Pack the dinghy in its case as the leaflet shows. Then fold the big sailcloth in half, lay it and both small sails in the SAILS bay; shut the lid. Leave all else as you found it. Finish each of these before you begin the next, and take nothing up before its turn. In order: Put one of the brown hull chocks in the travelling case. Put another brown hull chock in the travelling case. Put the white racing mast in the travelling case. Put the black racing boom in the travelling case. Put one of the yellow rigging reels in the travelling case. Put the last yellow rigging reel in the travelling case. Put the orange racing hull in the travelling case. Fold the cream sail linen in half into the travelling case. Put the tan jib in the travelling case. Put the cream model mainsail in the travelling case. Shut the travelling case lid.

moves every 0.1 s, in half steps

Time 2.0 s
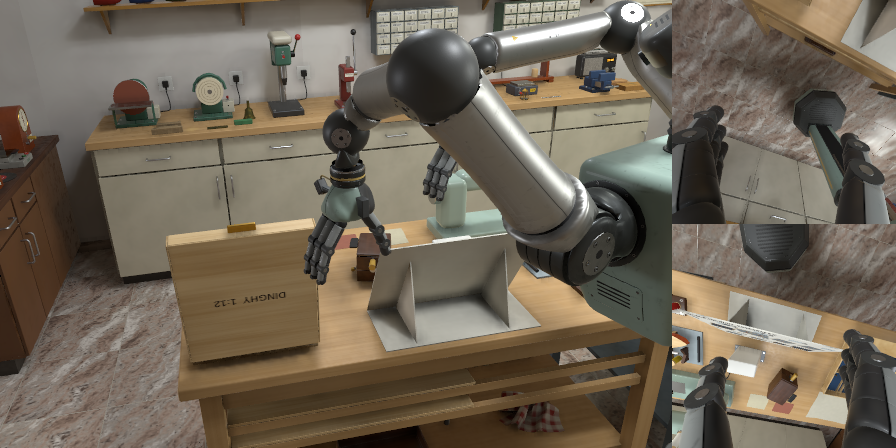C525 R561623555501600500414500449126t500425645i523574647m500574647r477574647e637540545 L497626477500600500586500551126t500576645i523426647m500426647r477426647e522534406

R504498498 L504498498
E492500
E472500
E442501
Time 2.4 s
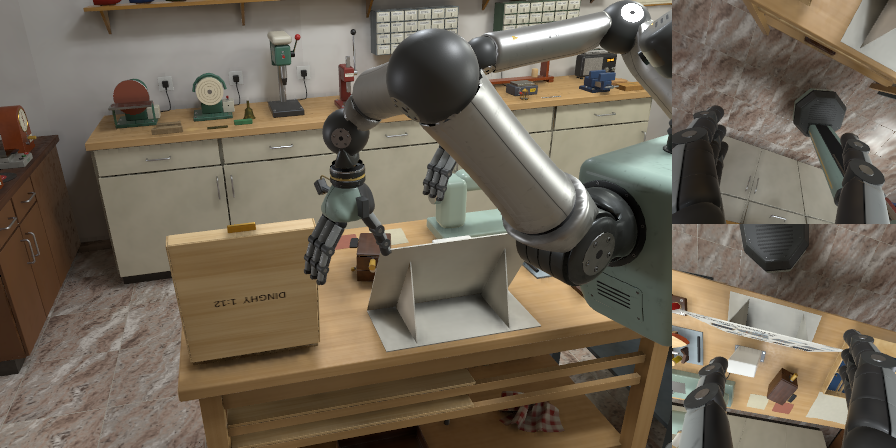C525 R561623555501600500414500449126t500425645i523574647m500574647r477574647e637540545 L497626476500600500586500551126t500576645i523426647m500426647r477426647e522534406

E410501
E381502
E361502
E350502
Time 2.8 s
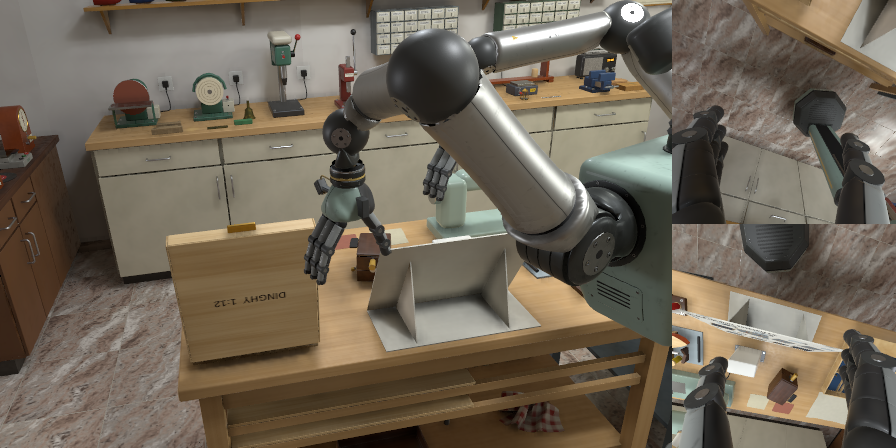C525 R561623555501600500414501449126t500425645i523574647m500574647r477574647e637540545 L497626477500600500586500551126t500576645i523426647m500426647r477426647e522534406

E349502
E359502
E377502
E404502
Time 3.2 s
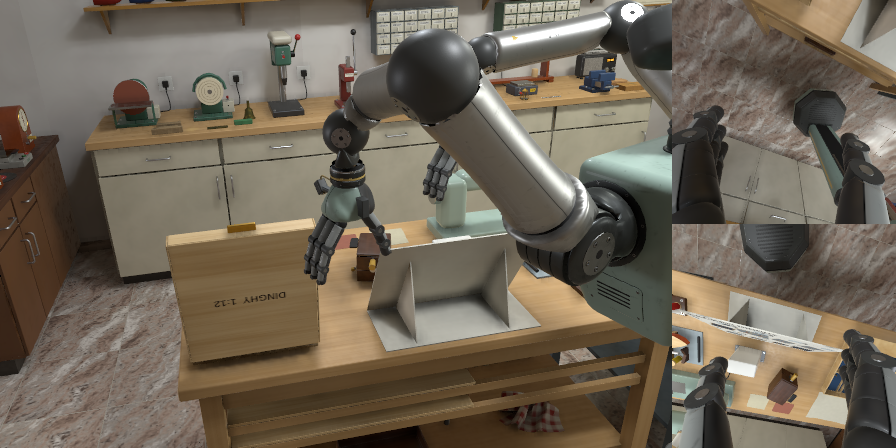C525 R561623555501600500414501449126t500425645i523574647m500574647r477574647e637540545 L497626477500600500586500551126t500576645i523426647m500426647r477426647e522534406

E438501
hold
hold
hold
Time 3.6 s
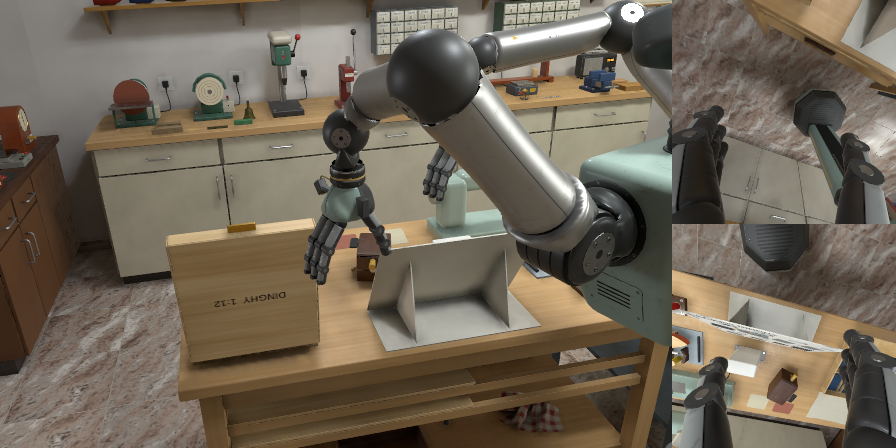C525 R561623555501600500414501449126t500425645i523574647m500574647r477574647e637540545 L497626477500600500586500551126t500576645i523426647m500426647r477426647e522534406

hold
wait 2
R504494499 L504490499
R504468499e501478475 L504454499e502500498
R504442499e501466459 L504424499e512490499
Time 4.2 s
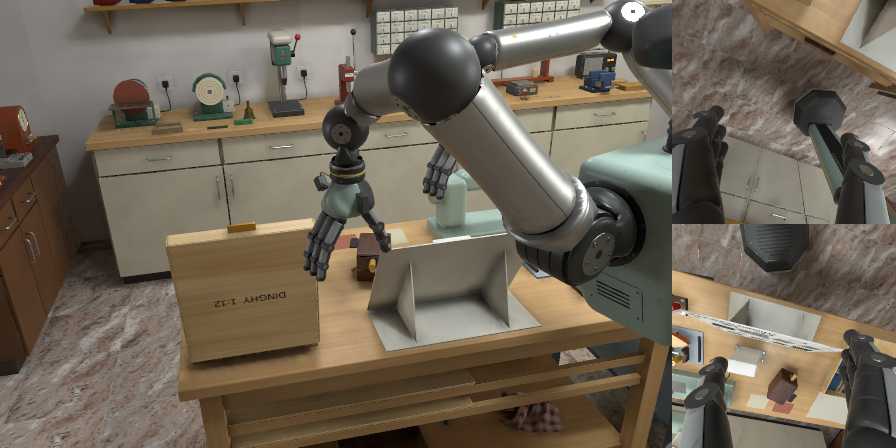C525 R561621555501600500414501449126t500425645i523574647m500574647r477574647e637538543 L497622477500600500586500551126t500576645i523426647m500426647r477426647e523534406

R505454497e498478470 L503442497e515486505
R505484497
L502496502
hold
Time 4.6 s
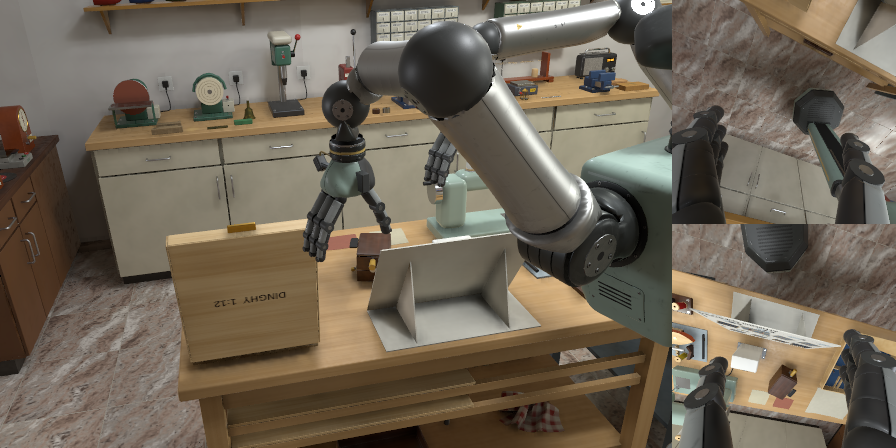C525 R561615554501600500414500449126t500425645i523574647m500574647r477574647e638535539 L497615476500600500586500551126t500576645i523426647m500426647r477426647e525532406

L502500502
hold
R507496496
R509496496
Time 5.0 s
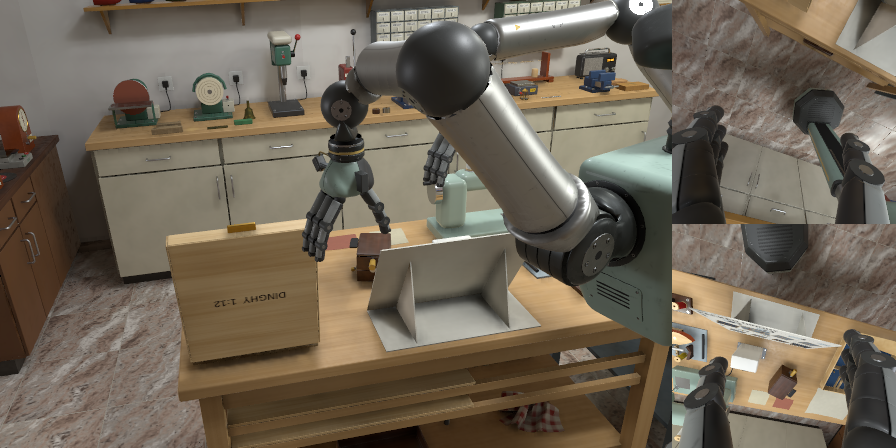C525 R561615555501600500414501449126t500425645i523574647m500574647r477574647e638535539 L497615477500600500586500551126t500576645i523426647m500426647r477426647e525532406

hold
hold
hold
hold
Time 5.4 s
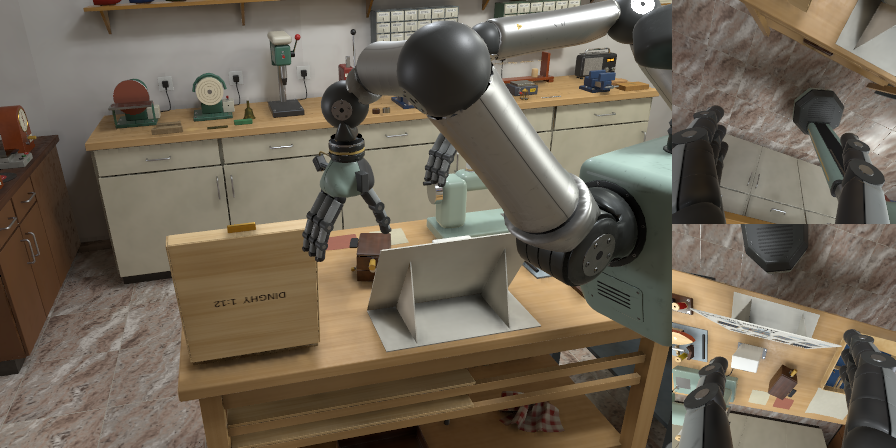C525 R561615554501600500414500449126t500425645i523574647m500574647r477574647e638535539 L497615477500600500586500551126t500576645i523426647m500426647r477426647e525532406

B501503500
B503508500
B505513500
B507517500
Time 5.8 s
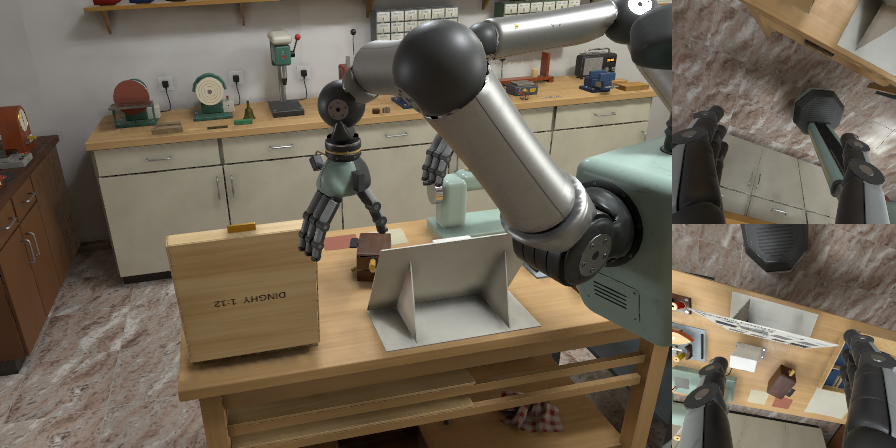C525 R559615554500600500414500449126t500425645i523574647m500574647r477574647e635535539 L495615476500600500586500551126t500576645i523426647m500426647r477426647e522532405

B509521500
B510525500
B511529500
B513533499
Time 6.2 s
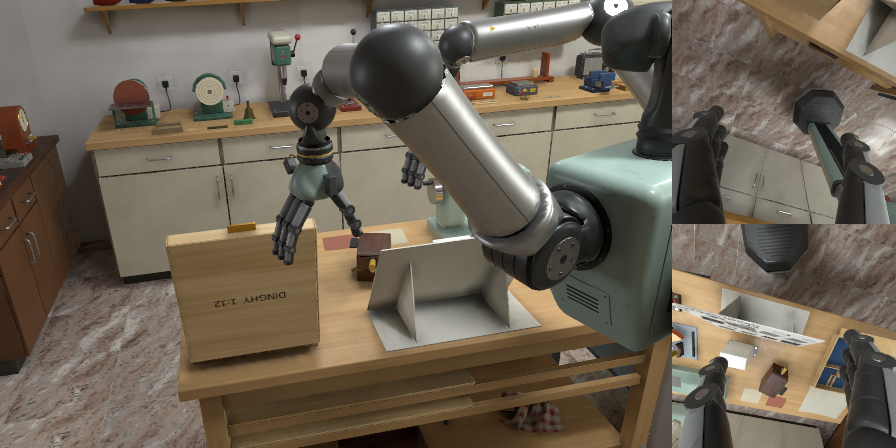C525 R547615552501600500414500449126t500425645i523574647m500574647r477574647e623535537 L483615474500600500586500551126t500576645i523426647m500426647r477426647e510532403

B515537499
B516541500
B518545500
B519548500
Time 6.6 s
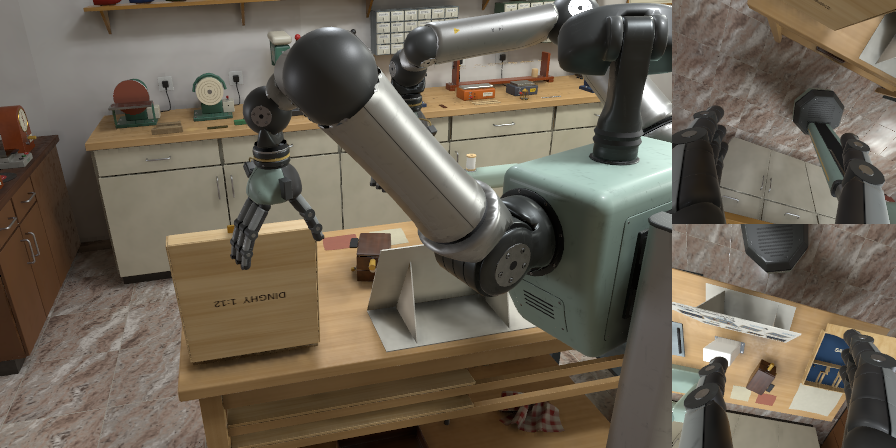C525 R528615549501600500414500449126t500425645i523574647m500574647r477574647e604535534 L464615472500600500586500551126t500576645i523426647m500426647r477426647e491532401

B520551499
B521553499
B522556500
B523557500
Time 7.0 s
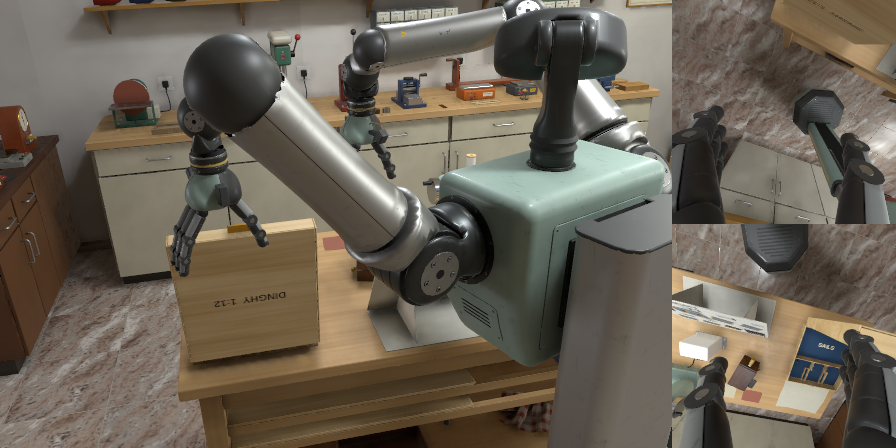C525 R503615545501600500414500449126t500425645i523574647m500574647r477574647e580535530 L439615468500600500586500551126t500576645i523426647m500426647r477426647e466532397

B524560499
B525562499
R502498500 B525563500
B525564500
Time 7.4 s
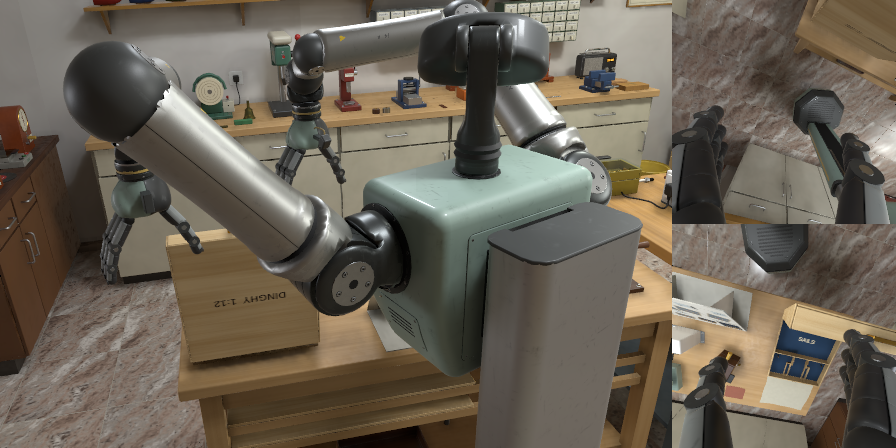C525 R474615541501600500414500449126t500425645i523574647m500574647r477574647e551535525 L410615463500600500586500551126t500576645i523426647m500426647r477426647e437532392

B525565499
B526565499
B526564500
B526564500
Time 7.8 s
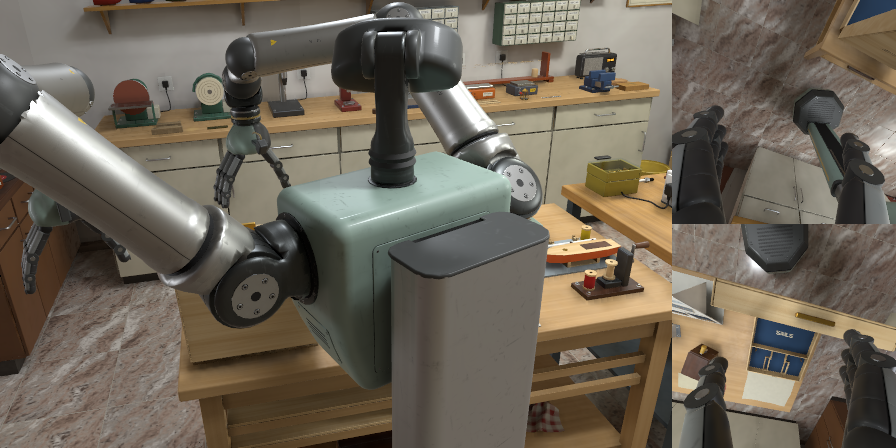C525 R444615536501600500414501449126t500425645i523574647m500574647r477574647e521535520 L379615459500600500586500551126t500576645i523426647m500426647r477426647e407532388

B525564499
B525564499
B525562500
B524561500
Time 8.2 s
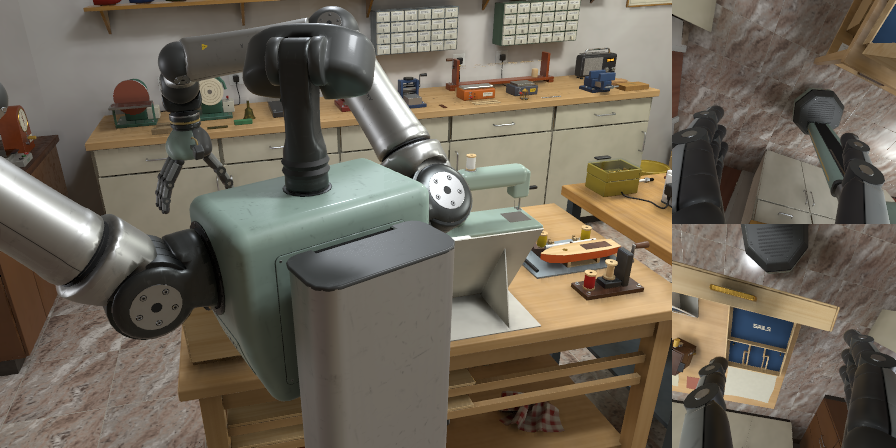C525 R418615532501600500414501449126t500425645i523574647m500574647r477574647e491535516 L353615455500600500586500550126t500576645i523426647m500426647r477426647e377532383

B523559499
B523557499
B522555500
B520552500
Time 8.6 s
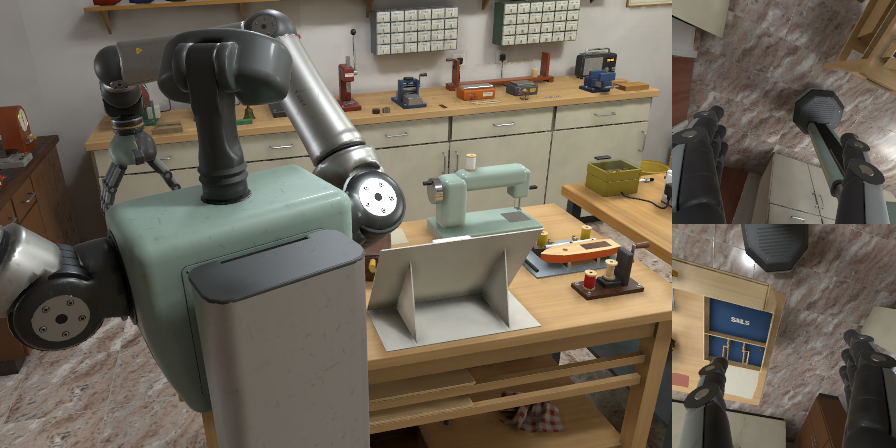C525 R387615528501600500414501450126t500425645i523574647m500574647r477574647e464535512 L323615451500600500586500550126t500576645i523426647m500426647r477426647e350532379

B519549500
B518545499
B517542499
B516539500
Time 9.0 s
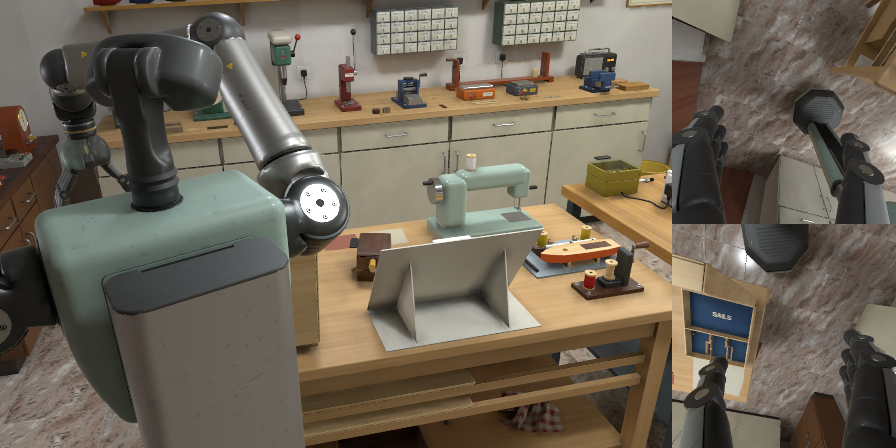C525 R366615524501600500414501450126t500425645i523574647m500574647r477574647e443535508 L301615447500600500587500550126t500576645i523426647m500426647r477426647e328532376

B514536500
B512531500
B511527500
B510523500
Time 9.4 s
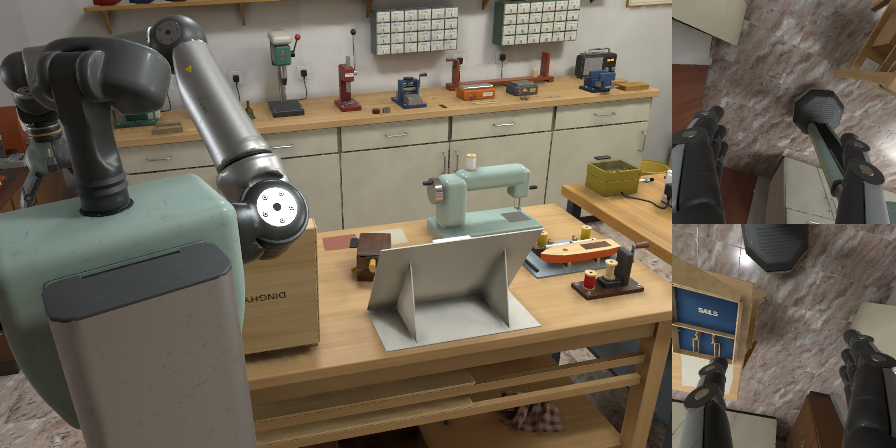C525 R350615522501600500414501450126t500425645i523574647m500574647r477574647e428535506 L285615445500600500586500550126t500576645i523426647m500426647r477426647e313532374

B508519499
B505514500
B504510500
B502505500
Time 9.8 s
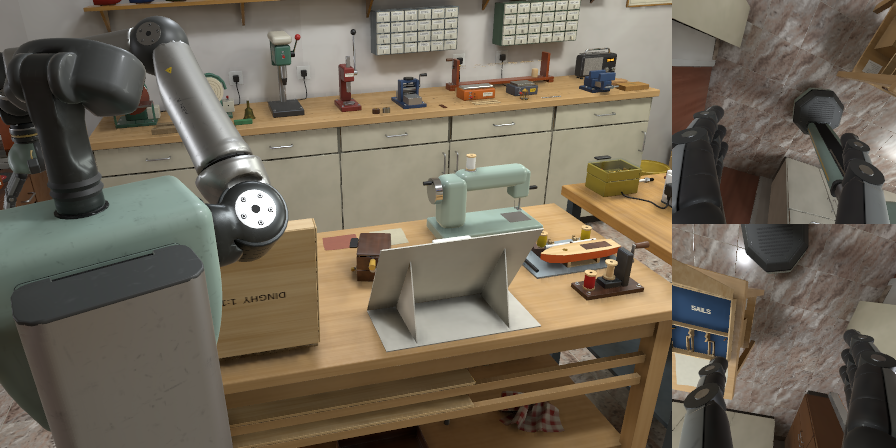C525 R344615521501600500414501450126t500425645i523574647m500574647r477574647e421535505 L279615444500600500587500550126t500576645i523426647m500426647r477426647e306532373

B501502499
B501504495
B503508488
B505513481
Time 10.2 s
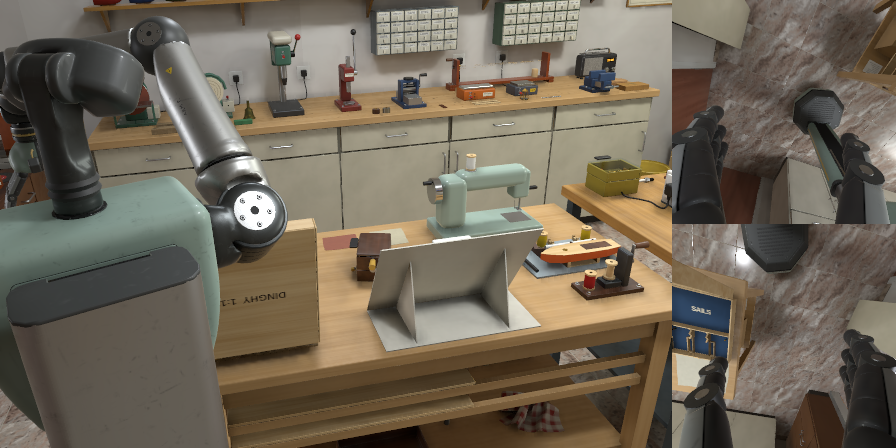C525 R344615522500600500413500451126t500425645i523574647m500574647r477574647e420535505 L278615446500600500587500548126t500576645i523426647m500426647r477426647e303532374

B507517475
B508522468
B510526462
B512530456
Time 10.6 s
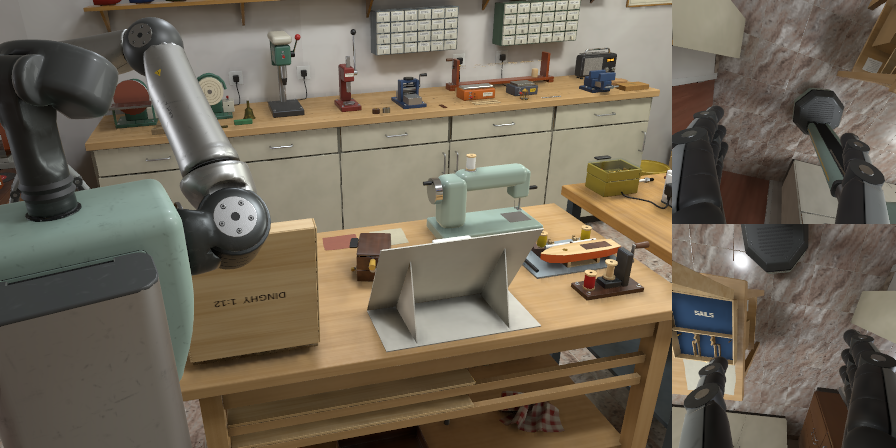C525 R344615526501600500409501458126t500425645i523574647m500574647r477574647e418535502 L272615456500600500591500542126t500576645i523426647m500426647r477426647e289532384

B513533451
B515537445
B517540440
B518543436
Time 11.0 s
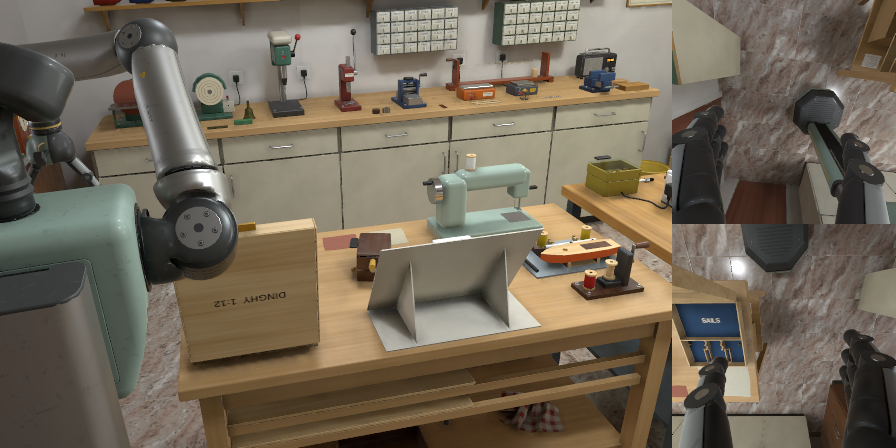C525 R347615534500600500404500473126t500425645i523574647m500574647r477574647e416535499 L264615476500600500596500527126t500576645i523426647m500426647r477426647e269532404

B519545432
B521548428
B522550426
B522552423
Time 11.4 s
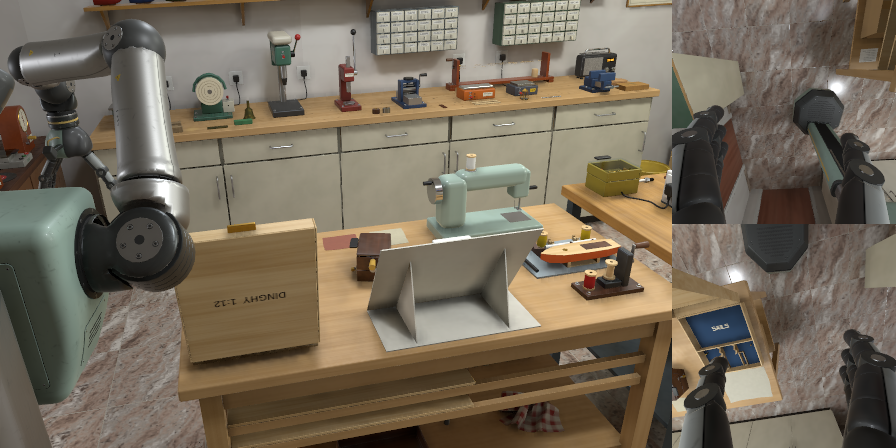C525 R352615546500600500400500497126t500425645i523574647m500574647r477574647e412535495 L258615509500600500600500502126t500576645i523426647m500426647r477426647e248532434

B523552421
B524554419
B525555417
B524555417
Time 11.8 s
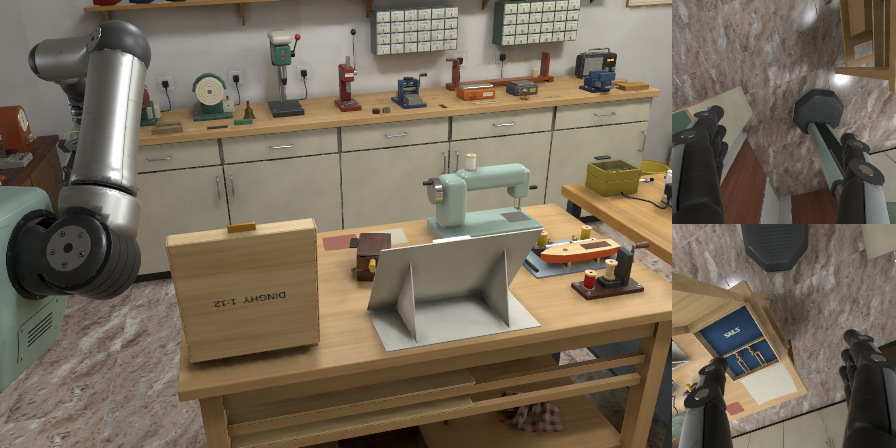C525 R361615556500600499402500522126t500425645i523574647m500574647r477574647e406535492 L261615544500600500597500478126t500576645i523426647m500426647r477426647e232532474

B524555417
B524555418
B525554418
B523552421
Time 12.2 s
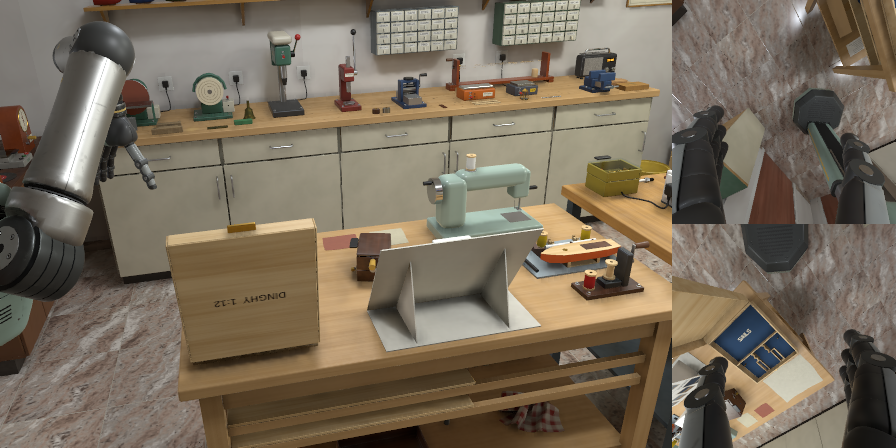C525 R372615563500600499411501546126t500425645i523574647m500574647r477574647e400535490 L272615577500600500589500454126t500576645i523426647m500426647r477426647e227532517

B522551423
B522550425
B521549427
B519546432
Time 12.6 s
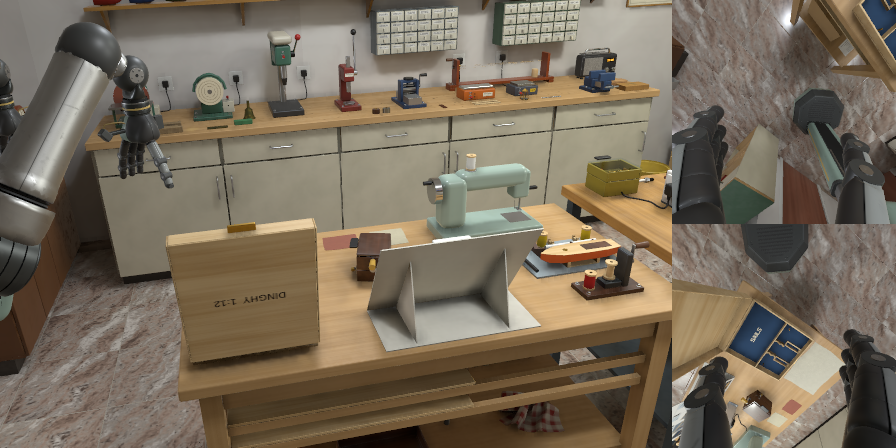C525 R384615568500600499424500566126t500425645i523574647m500574647r477574647e394535490 L290615604500600500575500434126t500576645i523426647m500426647r477426647e232532556

B518542437
B517540441
B515537444
B514533450
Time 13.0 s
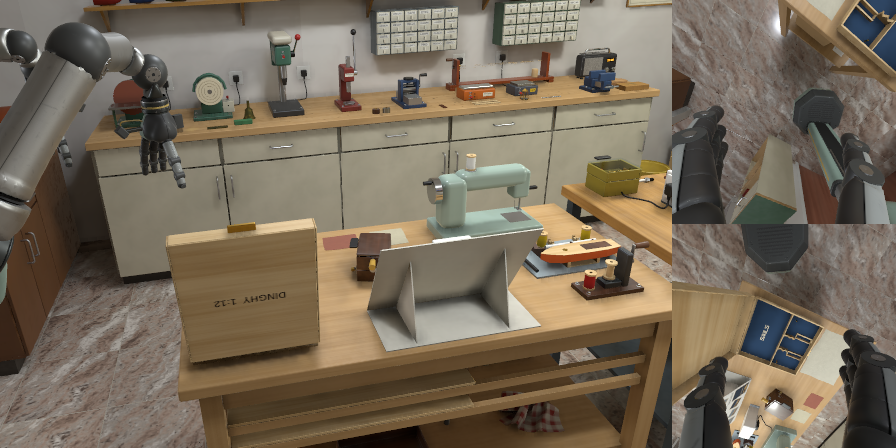C525 R394615569500600499438501578126t500425645i523574647m500574647r477574647e389535491 L308615622500600500562500422126t500576645i523426647m500426647r477426647e242532586

B512530456
B510526462
B508522467
B507517474
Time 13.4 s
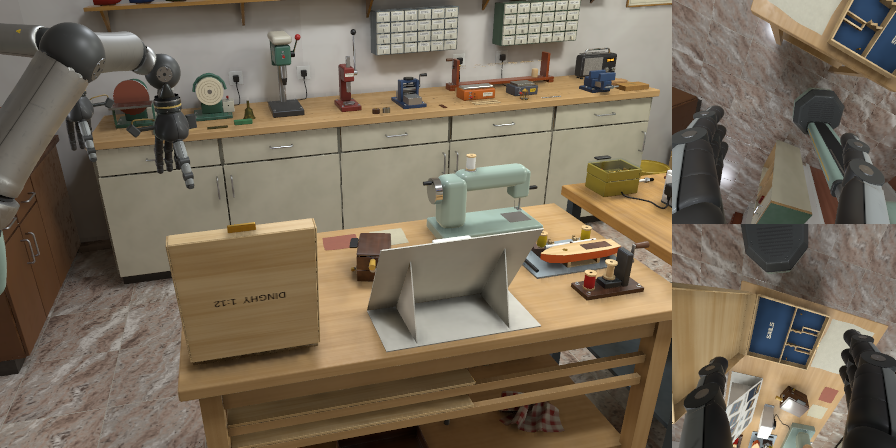C525 R400615569500600499448501585126t500425645i523574647m500574647r477574647e386535492 L322615632500600500552500415126t500576645i523426647m500426647r477426647e251532604

B505513481
B503509488
B501504494
B501502498
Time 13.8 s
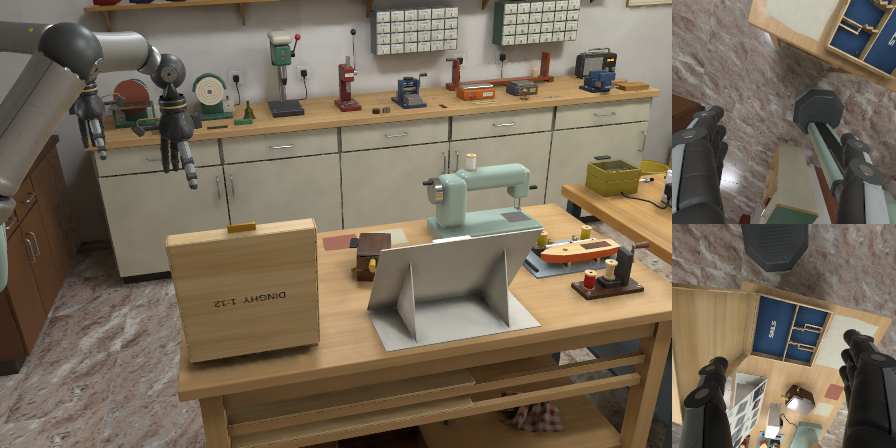C525 R403615569500600499451501587126t500425645i523574647m500574647r477574647e385535492 L327615635500600500548500412126t500576645i523426647m500426647r477426647e255532610

B502505500
B504511501
B506516501
B507521500
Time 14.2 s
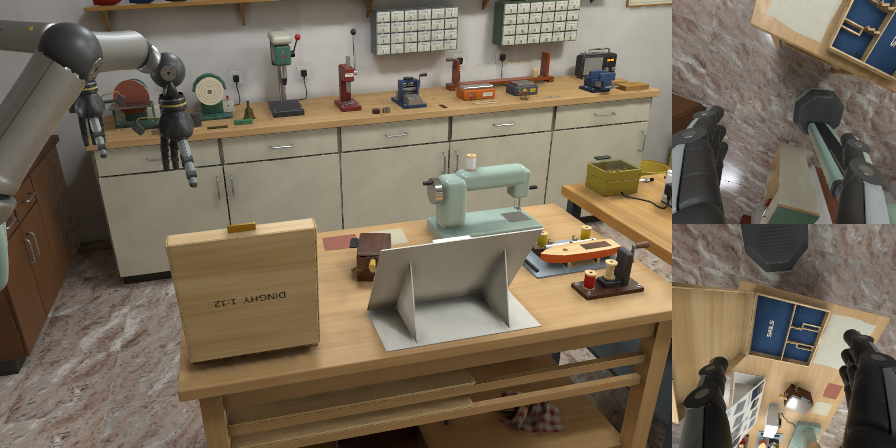C525 R402615573500600500451500587126t500425645i523574647m500574647r477574647e384535497 L326615639500600500548500413126t500576645i523426647m500426647r477426647e255532614

B509527500
B511531500
B513535501
B514539501
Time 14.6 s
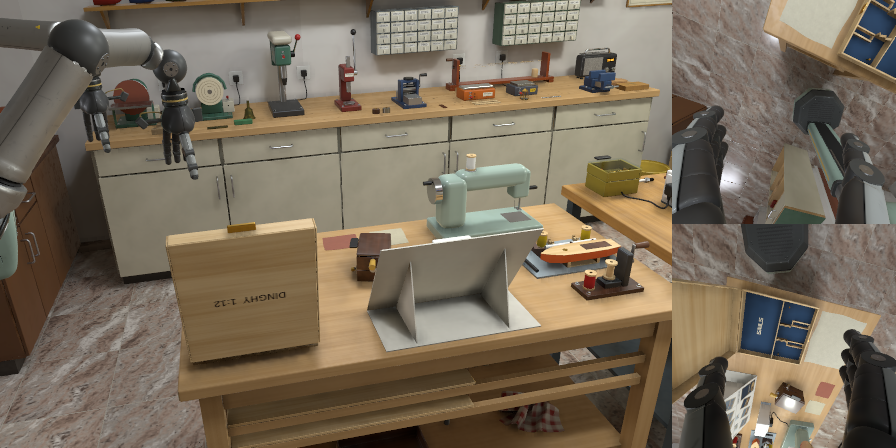C525 R399615587500600499451500587126t500425645i523574647m500574647r477574647e382535511 L324615654500600500549500413126t500576645i523426647m500426647r477426647e252532628

B515543500
B516547500
B517550501
B519553501
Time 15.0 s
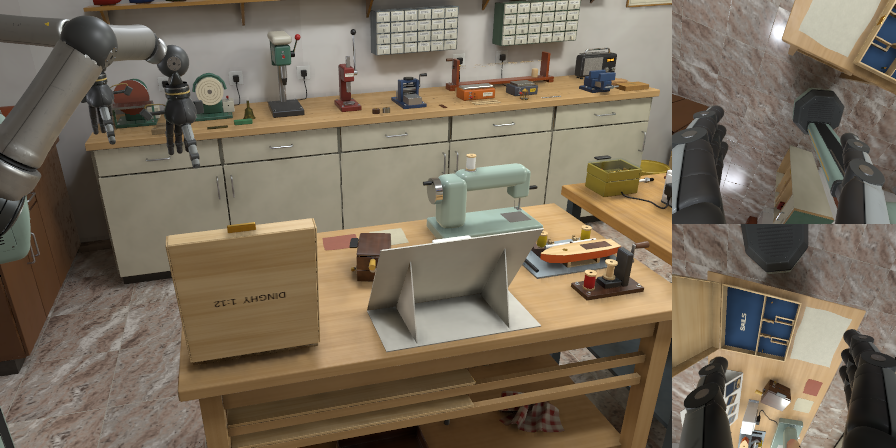C525 R396615606500600499451500587126t500425645i523574647m500574647r477574647e378535533 L321615672500600500549500413126t500576645i523426647m500426647r477426647e248532649

B520556501
B521559500
B521561500
B522562501
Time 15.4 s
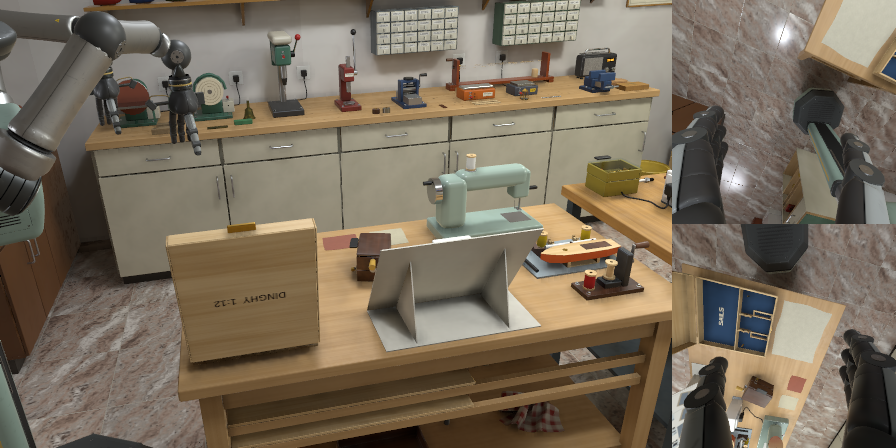C525 R392615632500600499451500587126t500425645i523574647m500574647r477574647e373535560 L316615698500600500549500413126t500576645i523426647m500426647r477426647e243532676

B522563501
B523564501
B522563501
B523564501
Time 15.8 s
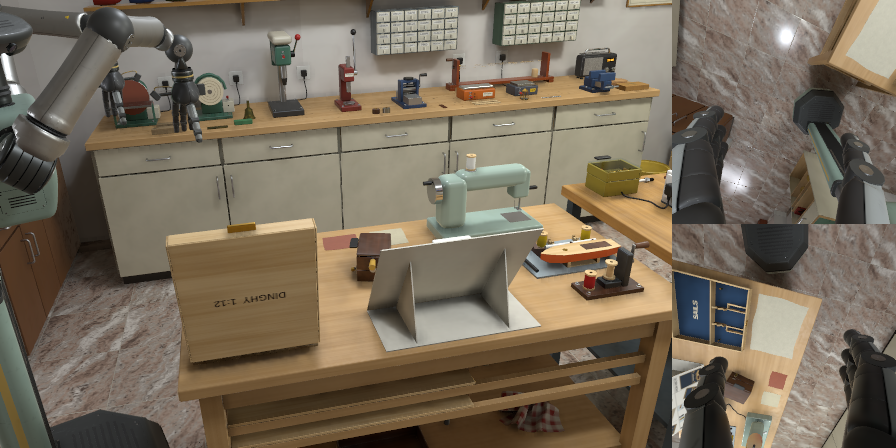C525 R386615662500600499451501587126t500425645i523574647m500574647r477574647e368535589 L310615728500600500549500413126t500576645i523426647m500426647r477426647e238532706

B522563500
B522563500
B522562501
B522561501
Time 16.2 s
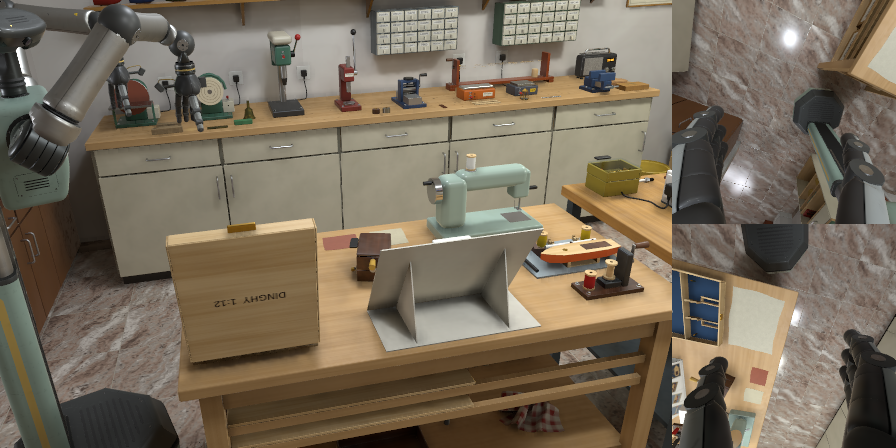C525 R380615695500600499451500587126t500425645i523574647m500574647r477574647e363535618 L304615761500600500549500413126t500576645i523426647m500426647r477426647e232532735

B520558501
B519555501
B518552500
B517549500
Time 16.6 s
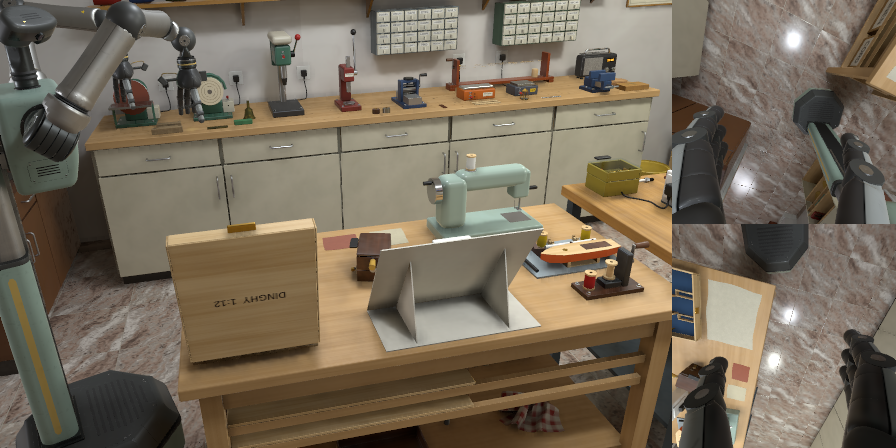C525 R375615721500600499450501587126t500425645i523574647m500574647r477574647e359535644 L299615787500600500549500413126t500576645i523426647m500426647r477426647e227532760

B516545501
B515541501
L499498496 B514538500
B512534500
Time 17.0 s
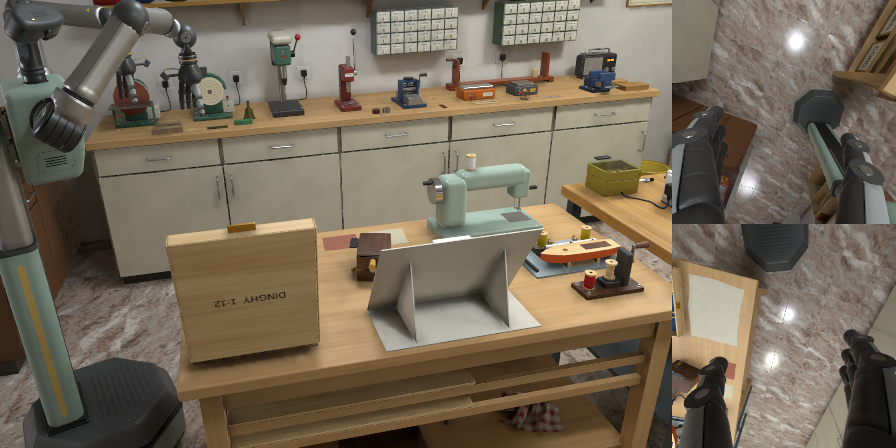C525 R372615739500600499450501587126t500425645i523574647m500574647r477574647e355535664 L296615804500600500550500413126t500576645i523426647m500426647r477426647e224532780

B510529500
B508523500
B507519501
B505514501
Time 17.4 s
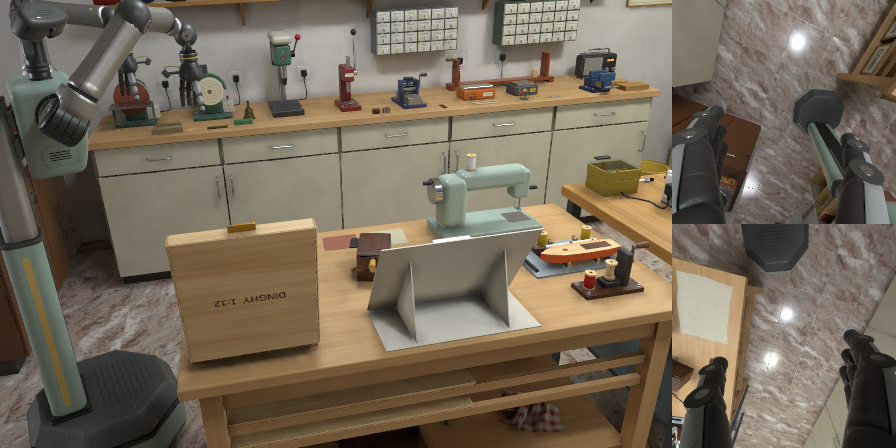C525 R370615753500600499450501587126t500425645i523574647m500574647r477574647e353535675 L293615818500600500550500413126t500576645i523426647m500426647r477426647e222532791

B503509500
B502505499
B501503497
B502505492
